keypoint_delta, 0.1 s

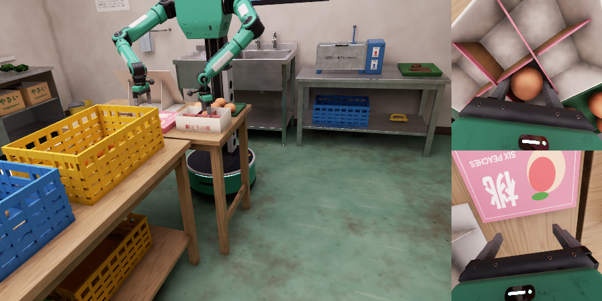R -517 525 1782, -1 100 0, -34 0 -94, 110. L -148 581 1695, 0 100 0, -43 0 90, 66. Base. Camera 1435, -3 43 90, 100 7 0

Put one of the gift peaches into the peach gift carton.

R500500500502500505499500496 L500500501494501513507500486
